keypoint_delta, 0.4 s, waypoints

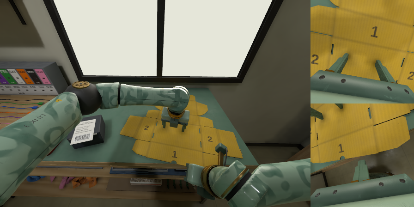R 129 452 172, -16 88 44, 95 26 -16, 0. L 90 441 377, 5 98 21, 97 0 -24, 80. Base. Head 14 38. Camera 457, 0 62 79, 100 0 0

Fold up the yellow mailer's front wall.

R502492515498496505506498504 L501509499499501497499501498 B500500500
